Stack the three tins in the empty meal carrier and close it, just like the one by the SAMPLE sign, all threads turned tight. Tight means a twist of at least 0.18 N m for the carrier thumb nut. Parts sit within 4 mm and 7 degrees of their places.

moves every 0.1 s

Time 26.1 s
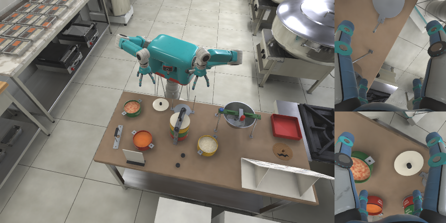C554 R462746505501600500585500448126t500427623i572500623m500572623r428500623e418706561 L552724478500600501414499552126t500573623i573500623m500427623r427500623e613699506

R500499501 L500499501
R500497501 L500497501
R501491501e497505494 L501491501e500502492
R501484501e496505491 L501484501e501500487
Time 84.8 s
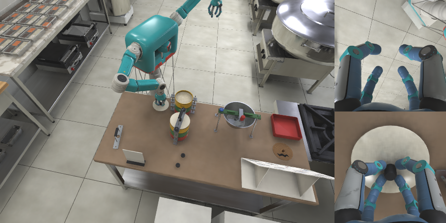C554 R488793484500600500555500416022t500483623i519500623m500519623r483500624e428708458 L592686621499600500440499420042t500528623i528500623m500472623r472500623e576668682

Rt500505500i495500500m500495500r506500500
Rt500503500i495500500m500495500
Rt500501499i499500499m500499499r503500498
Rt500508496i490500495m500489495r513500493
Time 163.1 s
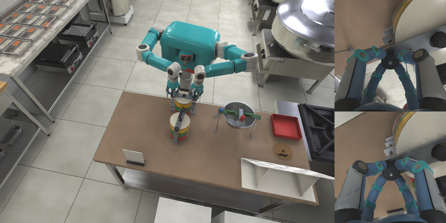C554 R511750474500600500518500402022t500483623i519500623m500519623r483500623e460704526 L550749467500600500402500482021t500517623i518500622m500482623r482500622e621681473

R500498501500500500500t500501500i499500500m500498500r501500500 L500498501500501500500t500499500i499500500m500502500r501500500e499497501
R500498501500480501500t500499500i501500500m500501500r499500500 L500498501500480500500t500501500i501500500m500499500r499500500e498492503
R500498501500457501500t500497500i502500500m500502500r498500500 L500498501500457500500t500502500i503500500m500497500r498500500
R500499501500446500500t500496499i503500499m500504499r496500499e501499499 L500498501500447501500t500504500i504500500m500496500r497500500
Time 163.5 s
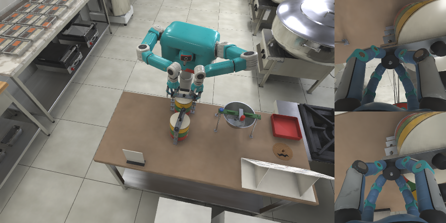C554 R510750474500600500546500411026t500482623i521500624m500521624r482500623e460704526 L550749467500600500411500454025t500519623i519500623m500481624r481500623e620678473

R500499501500448500500t500503500i498500499m500494499r503500500 L500499501500448501500t500496500i501500500m500502499r504500500
R500498501500466500500t500505499i493500498m500492498r506500499 L501499501500465500500t500496499i496500499m500507498r504500499
Rt500509497i487500496m500487495r511500496 L500498501500488500500t500492497i490500496m500512495r509500496
R501499502500518500500t500509496i485500494m500484493r513500494 L500499501500518500500t500491495i486500494m500516493r513500494
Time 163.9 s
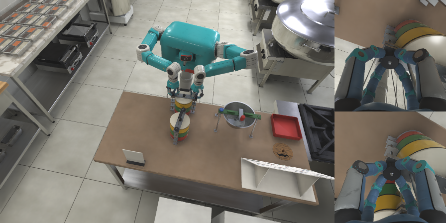C554 R510750474500600500584500445023t500484623i519500623m500520624r483500623e460704526 L550749467500600500445500416023t500518623i519500622m500481623r482500623e620677474

R501499502500543500500t500508496 L500498501500543500500i488500495r512500494
R501499501500553500500m500485493 L500498501500553499500t500495498i493500498m500510496r507500497e502506497
R501499501500552500500t500505498i490500496m500488495r509500496 L500498501499552499500t500496498i494500498m500507497r505500498
R500498501500535500500t500502499i496500499m500496499r503500499 L500498501499535500500t500499499i498500499m500503499r502500499
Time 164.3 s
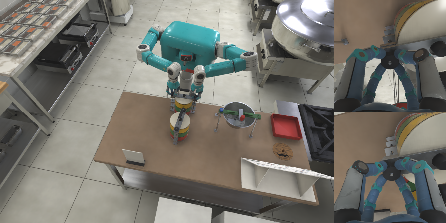C554 R510750474500600500528500404022t500484622i519500623m500520624r483500623e460704526 L549749467501600500404500471023t500518623i519500623m500482623r482500622e620679473

R500499500500513500500t500499500i501500500m500501500r499500500 L501498501500513501500t500501500i500500499m500499500r499500500
R500499500500482500500t500498500i502500500m500502500r498500500e499498501 L500498501500482500500t500502500i502500500m500498500r498500500
R500499500500457500500t500497500i503500500m500504500r497500500 L500498501500457500500t500503500i503500500m500497500r497500500
R500499501500446500500t500496500i504500500m500505500r496500500 L500499501501446501500t500503500i504500500m500497500r497500500e498491504
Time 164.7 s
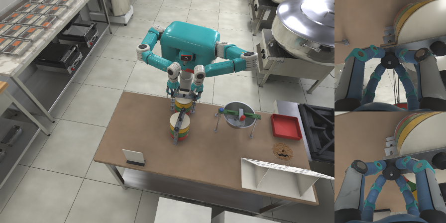C554 R510750474500600500546500411027t500482623i521500623m500522624r481500623e460703526 L549749467500600500411500454027t500520623i520500622m500479623r480500622e620679473

R501499501500448500500t500503500i495500499m500494499r504500500 L501500501501448501500t500496501i497500501m500505500r503500501
R501498501500465500500m500493499r504500500 L501498501500465500500t500496501i497500501
R500498501500488500500i495500500 L500498501500488500500t500495500
R500499501500518500500t500501500i499500500m500497499r502500499 L500499501500518500500t500498499i497500500m500503499
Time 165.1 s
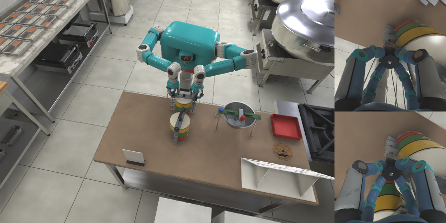C554 R510750474500600500584500445024t500483623i519500623m500521624r481500624e460704526 L549749467500600500445500416024t500519624i520500624m500481624r481500624e620676474

R500499501500543500500t500504498i494500497m500492496r507500496e500497500 L501499501499543500500t500494497i494500497m500508496r506500497
R500499501500554500500t500507496i488500494m500487494r512500494 L501499501499554499500t500491496i489500495m500513494r511500495
R500499501500552500500t500507497i490500495m500489495r511500495 L500499501500552499500t500492497m500511495r510500496
R500498501499534500500t500502499i497500499m500497499r503500499 L500498501500534500500t500498499i498500499m500503499r503500499
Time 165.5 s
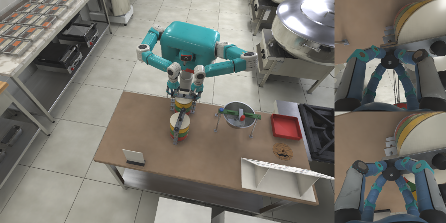C554 R510750474500600500528500404023t500484623i519500623m500520623r483500622e460704526 L550749467500600500404500472022t500518623i519500623m500482624r483500623e620680473

R500498501499512500500t500498501i502500501m500502501r498500501 L500498501500512500500t500502501i502500501m500498501r498500501
R500498501500482500500t500497501i503500501m500503501r496500501 L500499501500482500500t500503500i503500500m500497500r497500500e498494502
R500499500500458500500t500496500i504500500m500504500r495500500 L500499500500457500500t500504500i504500500m500496500r496500500
R501499501500446500500t500495500i504500500m500505500r495500500 L501498501500446501500t500505500i505500500m500495500r495500500
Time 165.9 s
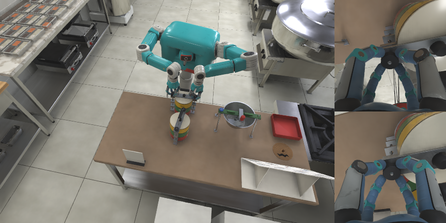C554 R510750474500600500546500411028t500481624i522500624m500522624r480500623e460704526 L549749467500600500411500454028t500521624i521500623m500479624r480500624e620679473

R501499501500447501500t500504500i494500500m500493499r505500500e501499500 L501498501500448501500t500495499i495500500m500505499r505500500
R501498501500465501500i494500500m500493499r505500500 L501499501500465500500i495500500m500507499
R500498501500488500500 L500499501500488500500
R500499501500518500500t500502498i496500498m500496498r503500498 L500498501500518500500t500498499i498500499m500503499r504500498e500500500
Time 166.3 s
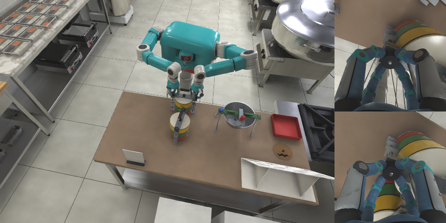C554 R510750474500600500584500445025t500483624i519500624m500521624r481500624e460704526 L550749467500600500445500416024t500518624i519500624m500481624r482500624e620677474

R500499501500543500500t500505497i492500496m500491496r508500496 L500499501500543500500t500495497i493500496m500507496r508500495
R500498501500554500500t500508495i487500493m500486493r512500494 L500499501499554499500t500491496i488500494m500512494r513500493
R500498501500552500500t500507497i489500495m500488495r510500496 L500498501499552499500t500494497i491500496m500509496r509500496
R500498501499534500500t500502499i497500499m500497499r503500499 L500498501500534500500t500498500i498500500m500502500r503500500
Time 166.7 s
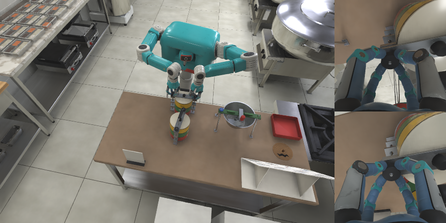C554 R510750474500600500528500404023t500484623i519500623m500520623r483500623e460704526 L550749467500600500404500472022t500518623i518500623m500482623r483500623e620680473

R500498501499512500500t500498501i501500501m500502501r498500501 L500498501500512500500t500502501i502500501m500499501r498500501
R500498501500482500500t500497500i503500500m500503500r497500500e500497500 L500498501500482500500t500503501i503500501m500497501r497500501e499494502
R500498500501457500500t500496500i504500500m500504500r496500500 L500499501500457501500t500504500i504500500m500496500r496500500
R500498500500446500500t500495500i505500500m500505500r495500500 L500499501500446501500t500505500i505500500m500495500r495500500
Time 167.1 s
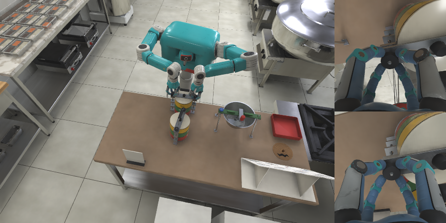C554 R510750474500600500547500411028t500481623i521500624m500522624r480500623e460703526 L549749467500600500411500453028t500521624i521500624m500479624r480500624e620679473

R501499501500449500500t500504500i494500499m500494499r504500500 L501499501500449500500t500495499i494500499m500506499r505500499e497493503
R500499502500465500500t500505500i494500499m500494499r505500500 L501498501500465500500t500494498i493500498m500508497r508500497
R500499502500488500500 L500498501500488500500t500496499i496500499m500505499r505500499
R500499501500518500500t500501499m500498499r502500499 L500499501500518500500t500498499i498500499m500503499r503500499
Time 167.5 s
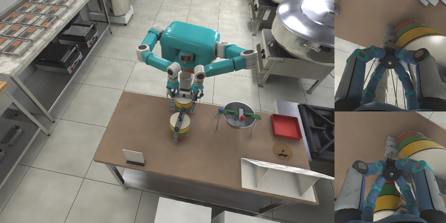C554 R510750474500600500584500445025t500483623i519500623m500521624r481500624e460704526 L550749467500600500445500416024t500519623i519500623m500481623r482500623e620677474

R501499501500543500500t500504498i493500497m500492497r507500497e501496500 L500498501500543500500t500495498i493500497m500508497r508500497
R500499501500554500500t500507496i488500494m500487494r511500494 L500498501500554500500t500491496i487500494m500513494r513500494
R500498501500553500500t500506497i489500495m500489495r510500495 L501498501500552500500t500493497i489500495m500511495r510500495e502505498
R500498501500535500500t500502499i497500499m500497499r503500499 L500498501499534500500t500498499i497500499m500503499r503500499
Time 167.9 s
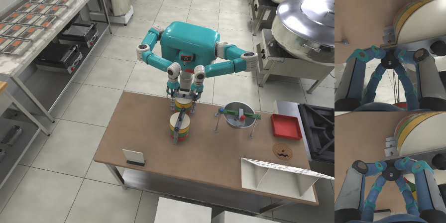C554 R510750474500600500528500404023t500484622i519500623m500520623r483500622e460703526 L550749467500600501404500472022t500518623i518500623m500482623r483500623e621680473

R500498500499512500500t500498501i502500501m500502501r498500501 L500498501499512500500t500502500i502500500m500498500r498500500
R500498500499482500500t500497501i503500501m500503501r497500501 L500498501500482500500t500503500i504500500m500497500r497500500
R500498500500457500500t500496500i504500500m500505500r496500500 L500498500501457500500t500504500i504500500m500496500r496500500
R500499501501446501500t500495500i504500500m500505500r495500500 L500499501500447500500t500504500i504500500m500495500r495500500
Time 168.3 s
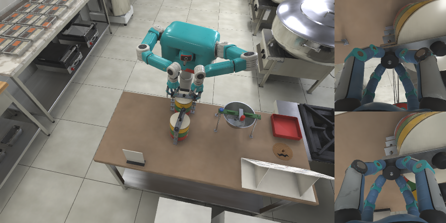C554 R510750474500600500546500411029t500481623i522500624m500523624r480500623e460703526 L549749467500600500411500454028t500521623i522500623m500479623r480500623e620679473

R501499502500448500500t500504500i494500500m500494500r505500500 L501499501500448501500t500496500i496500500m500505500r505500500e498491504
R501499502500465500500t500505500i494500500m500494500r505500500 L501498501500465501500t500496500i496500500m500506500r505500500
R500498501500488500500i493500500 L500498501500488500500t500496500
R500499501500518500500t500501500i497500499m500497499r503500499 L500499501500518499500t500498500i495500500m500502499r501500499
